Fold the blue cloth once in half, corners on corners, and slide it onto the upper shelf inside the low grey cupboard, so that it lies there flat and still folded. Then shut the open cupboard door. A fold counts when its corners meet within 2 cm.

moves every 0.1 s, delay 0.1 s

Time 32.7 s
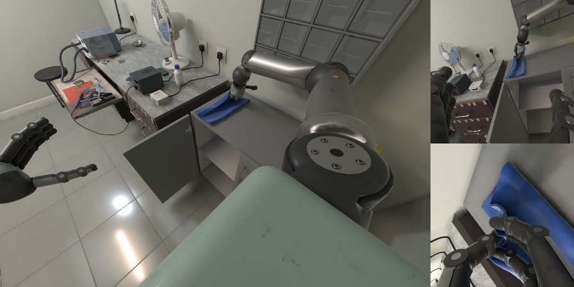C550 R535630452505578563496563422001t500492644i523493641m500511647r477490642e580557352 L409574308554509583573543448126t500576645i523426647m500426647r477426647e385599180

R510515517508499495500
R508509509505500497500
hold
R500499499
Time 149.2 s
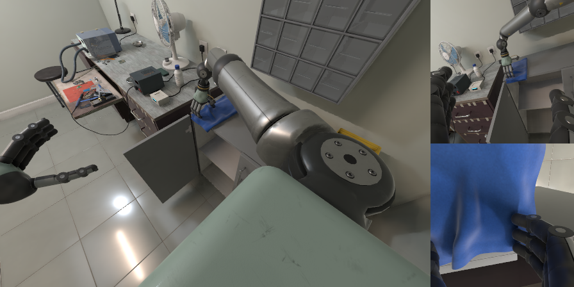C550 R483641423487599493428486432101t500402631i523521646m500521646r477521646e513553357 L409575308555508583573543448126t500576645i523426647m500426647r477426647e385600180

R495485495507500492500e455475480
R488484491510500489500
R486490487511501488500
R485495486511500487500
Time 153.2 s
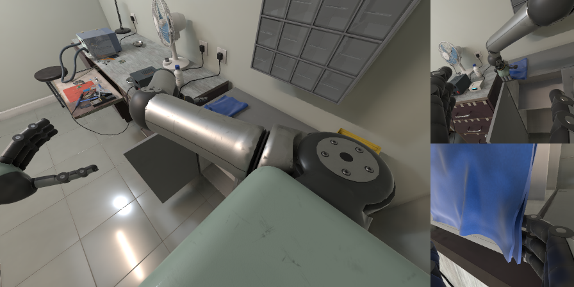C550 R476640419539584538439554443101t500403631i523521646m500521646r477521646e467555321 L409575308555508583574543448126t500576645i523426647m500426647r477426647e386600180

Rt500524514i500493501m500494501r500493501
Rt500526512i500494500m500492500r500494500
Rt500528509
Rt500529507
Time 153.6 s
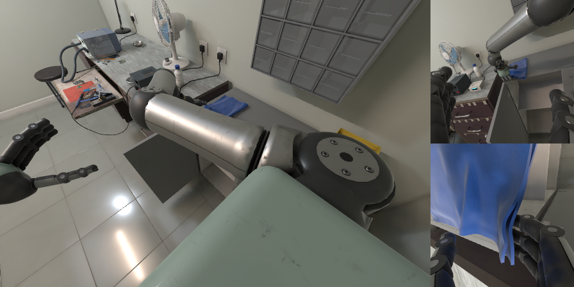C550 R476640419539584538439554443061t500433648i523512647m500511647r477512647e467555321 L409575308555508583574543448126t500576645i523426647m500426647r477426647e386600180

Rt500529504
Rt500529501
Rt500529499
Rt500529496
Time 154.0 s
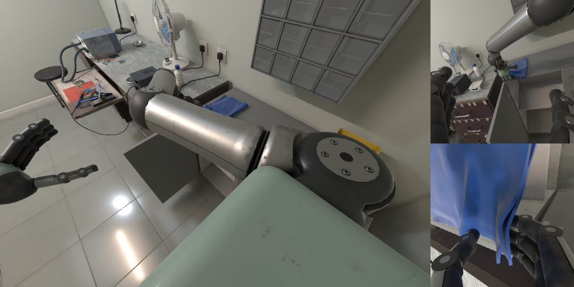C550 R476640419539584538439554443030t500462652i523512647m500510647r477511647e467555321 L409575308555508583574543448126t500576645i523426647m500426647r477426647e386600180

Rt500528493
Rt500525491
Rt500513496i500498500m500498500r500497500
Rt500509498i500495500m500494500r500494500
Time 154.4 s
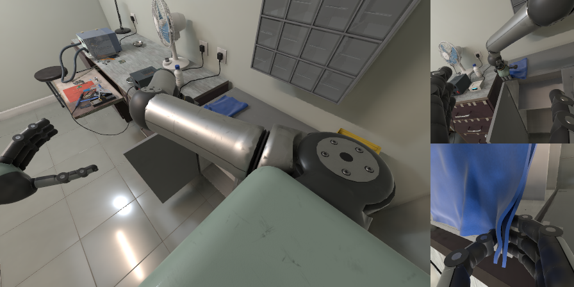C550 R476640419539584538439554443003t500490646i523512647m500511647r477511647e467555321 L409575308555508583574543448126t500576645i523426647m500426647r477426647e386600180

Rt500502499i500495500m500498499
Ri500494500r500494500
Ri500494499r500494499
Ri500494500m500497499r500494500
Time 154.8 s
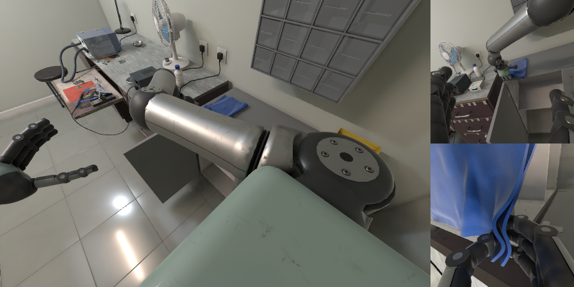C550 R476640419539584538439554443004t500490646i523506647m500512648r477505647e467555321 L409575308555508583574543448126t500576645i523426647m500426647r477426647e386600180

Rt500507497i500498499m500495498r500497499
Rt500516492i500494496m500490496r500494496
Rt500524487i500490494m500486494r500490494
Rt500526485i500489494m500484493r500490494
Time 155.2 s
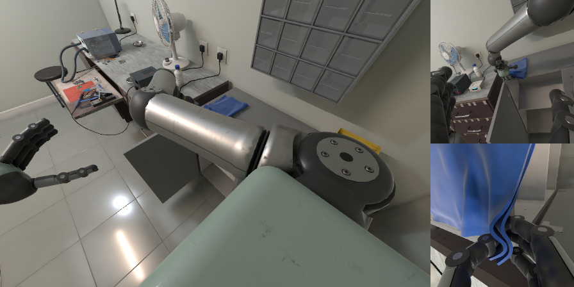C550 R476640419539584538439554443002t500492645i523501645m500512647r477499645e467555321 L409575308555508583574543448126t500576645i523426647m500426647r477426647e386600180

Ri500492497
Rt500523486m500483494
Rr500496498
Rr500497499
Ri500498498
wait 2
Ri500508502r500507501
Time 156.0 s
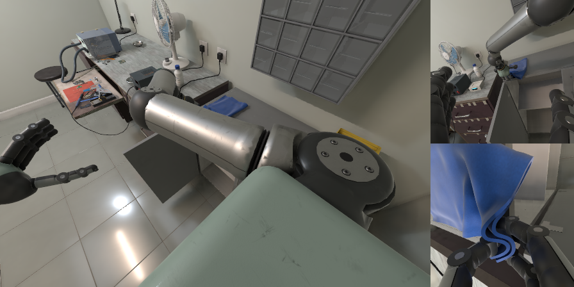C550 R476640419539584538439554443001t500495645i523495642m500514647r477493642e467555321 L409575308555508583574543448126t500576645i523426647m500426647r477426647e386600180

hold
Ri500508502r500508501
Ri500509502r500509503
Ri500509502r500510503
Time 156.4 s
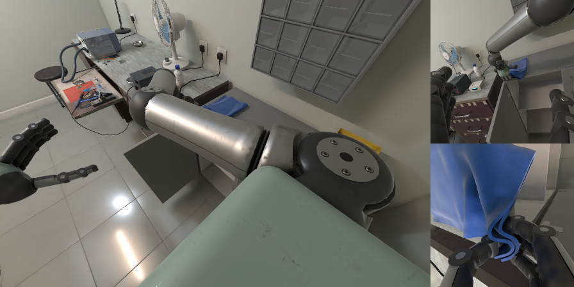C550 R476640419539584538439554443001t500497644i523502644m500516648r477500643e467555321 L409575308555508583574543448126t500576645i523426647m500426647r477426647e386600180

Ri500510502r500510503
Ri500508502r500510503
Rr500508502
hold
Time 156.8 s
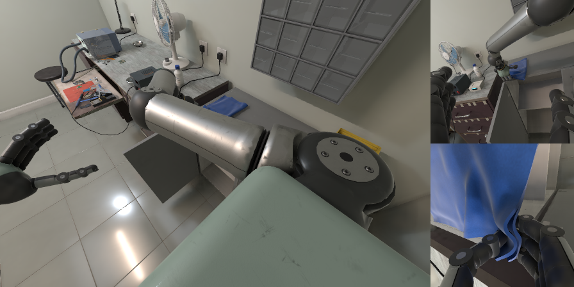C550 R476640419539584538439554443000t500498643i523513646m500517648r477511646e467555321 L409575308555508583574543448126t500576645i523426647m500426647r477426647e386600180

hold
hold
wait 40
R501489498497500504500
R501479498494500508500
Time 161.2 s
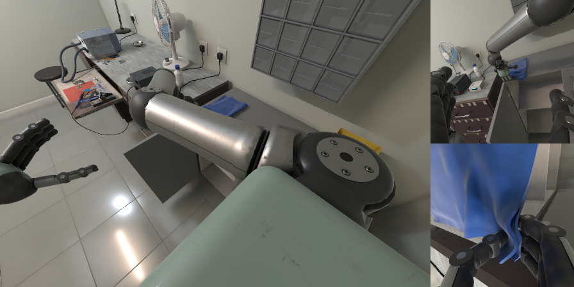C550 R476640419538584537438554442000t500499643i523515647m500517649r477514647e467555321 L409575308555508583574543448126t500576645i523426647m500426647r477426647e386600180

R503471497493500510500
R503470495493499511500
R503467495493499512500
R504467494493500511500
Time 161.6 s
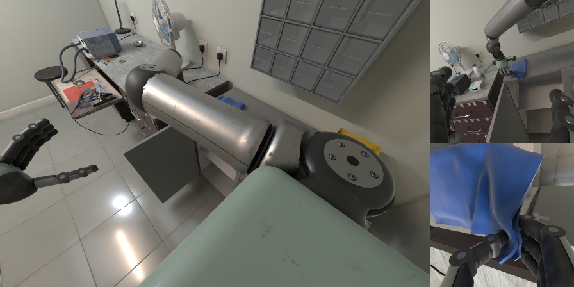C550 R476628418524593529432538437000t500500642i523515647m500517649r477514647e469544323 L410575308555508583573543448126t500576645i523426647m500426647r477426647e385600180

R504470493494500509500
R503474492496499508500
R504478493497500507500
R504481494498500505500
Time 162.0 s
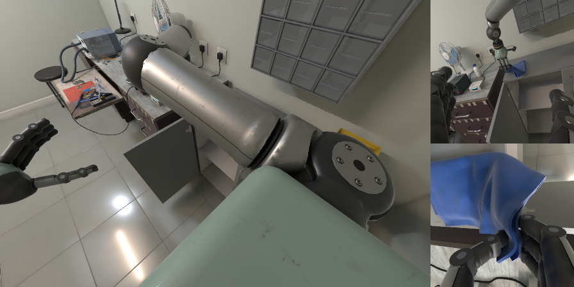C550 R477616415511597522428523434000t500500642i523515647m500518649r477515647e472533325 L409575308555508583573543448126t500576645i523426647m500426647r477426647e385600180

R503489496499500503500
R501496498
hold
hold
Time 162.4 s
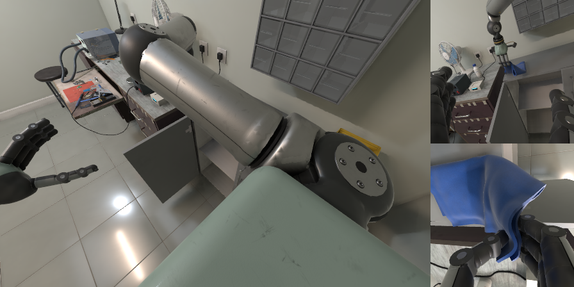C550 R477612414507598521427520434000t500500642i523515647m500518649r477515647e473529324 L409575308555508583573543448126t500576645i523426647m500426647r477426647e385600180

hold
hold
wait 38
R503487495499500503500
R505474490498499507500
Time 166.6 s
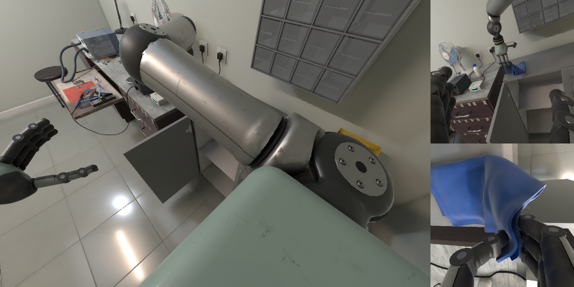C550 R477612413507598520427519434000t500500642i523515647m500518649r477515647e473529324 L409575308555508583573543448126t500576645i523426647m500426647r477426647e385600180

R506464487498499509500e509469495
R507462485498499510500e514461494
R507460484498499510500e518456492
R507463482498499510500e520458491
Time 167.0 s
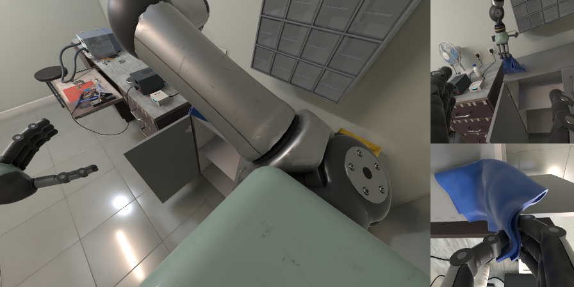C550 R479597408493598518426507433000t500501642i523515647m500518649r477515647e476516322 L410575308555508583573543448126t500576645i523426647m500426647r477426647e385600180

R507464480499499510500e519462489
R508465478499499510500e520464486
R507469473498499510500e520465483
R508473468498499510500e521466481
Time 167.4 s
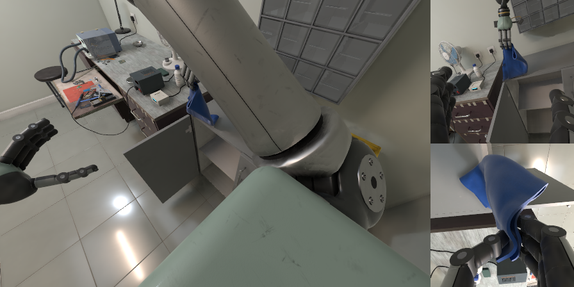C550 R481582399478596516427495431000t500501642i523515647m500518649r477515647e484499315 L409575308555508583573543448126t500576645i523426647m500426647r477426647e385600180

R510482464498499510500e516474480
R511492462498499510500e514478480
R511506464499500508500e511484485
R511516466499500506500e504491489
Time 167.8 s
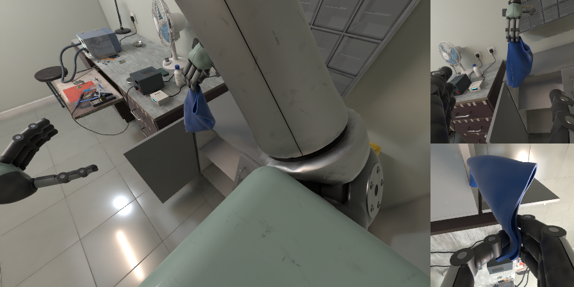C550 R485576383464592514430483431000t500501641i523515647m500518649r477515647e491486306 L409575308555508583573543448126t500576645i523426647m500426647r477426647e385600180

R512521469499499503500e497499493
R512520472500499502500
R510518475501500501500
R508514479501500501500e499499495
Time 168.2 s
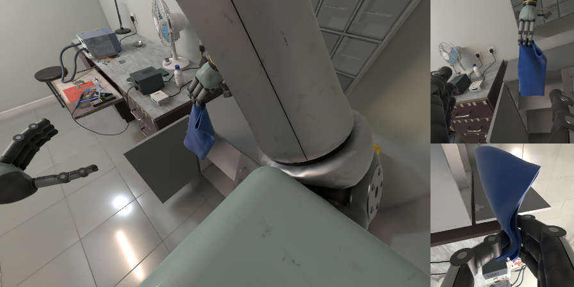C550 R489585370459590514432479430000t500502641i523515647m500519649r477515647e492484302 L409575308555508583573543448126t500576645i523426647m500426647r477426647e385600180

R505507488e504497498
R503502496
hold
hold
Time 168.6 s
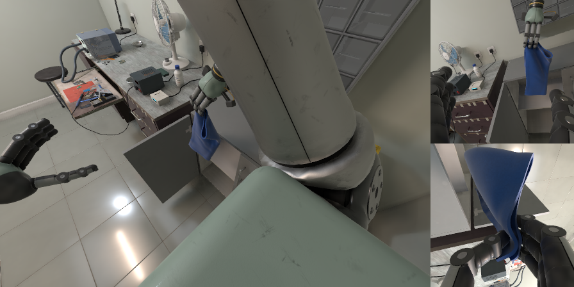C550 R490588366459590514432480430000t500502641i523515647m500519649r477515647e492483300 L409575308555508583573543448126t500576645i523426647m500426647r477426647e385600180

hold
hold
hold
hold
